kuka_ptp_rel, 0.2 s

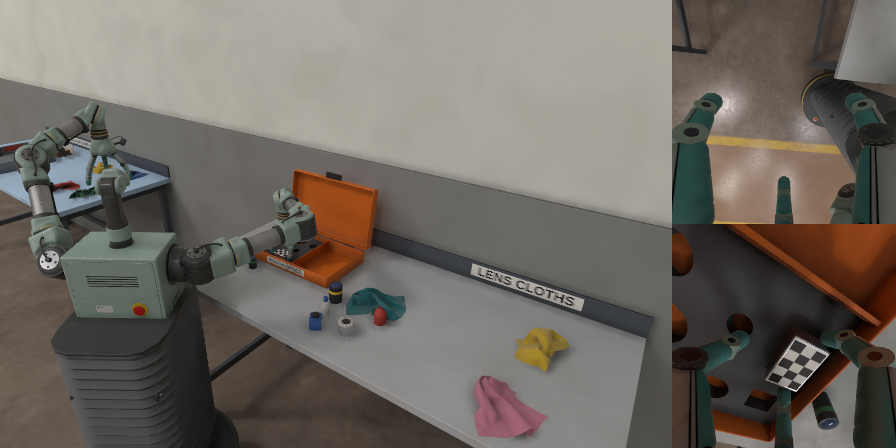R joints 103 60 -104 87 -116 108 27, 504 -419 45, -4 3 -100, -81 59 4, 90, tips 0 -52 147, 47 27 147, -46 26 146. L joints 142 29 -118 65 -104 140 -112, 493 251 375, 0 0 -100, 0 -100 0, 142, tips 0 82 147, 71 -41 147, -71 -41 147. Torso joints 247. Base. Camera -1145 -650 966, 90 1 -43, 1 -100 1

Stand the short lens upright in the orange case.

R: PTP_REL {A1 0.14, A2 -0.04, A3 -0.02, A4 -0.09, A5 0.00, A6 0.16, A7 -0.12}
R: GRIP(88.8)
R: SET_index({index_x -1.0, index_y -0.1, index_z 0.0})
